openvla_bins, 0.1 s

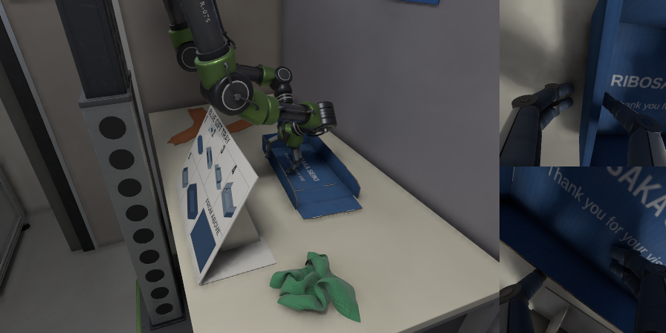R 102 -16 1128, -28 76 59, 79 53 -32, 75, tips 0 -47 145, 12 45 146, -12 45 147. L 143 -103 1280, 5 88 48, 22 46 -86, 34, tips 0 31 146, 12 -21 146, -12 -21 146. Base. Camera 625, -4 -85 -53

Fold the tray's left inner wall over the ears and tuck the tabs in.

128 128 128 128 128 128 160 128 128 128 128 128 128 128 128 128 128 123 125 128 128 128 73 128 126 128 128 127 128 128 128 128 128 128 128
